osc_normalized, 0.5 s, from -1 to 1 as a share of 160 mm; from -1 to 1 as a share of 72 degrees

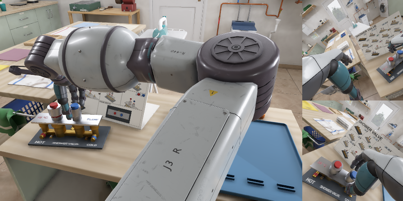R 741 63 133, 0 0 -100, 99 13 0, 60, tips 21 17 153, 34 98 155, 9 98 154. L 673 349 314, 0 0 -100, -100 0 0, 119, tips 21 14 152, 30 -130 154, 6 -130 154. Camera 165 -341 547, 84 19 -51, 22 -98 -1

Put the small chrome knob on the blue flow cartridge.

[0.027, -0.188, 0.318, 0.000, 0.000, 0.000, -0.02, 0.000, 0.000, 0.000, 0.000, 0.000, 0.000, 0.000, 0.000, 0.000, 0.000, 0.000, 0.000, 0.000, 0.000, 0.000, -1.00, 0.000, 0.000, 0.000, 0.000, 0.000, 0.000, 0.000, 0.000, 0.000]
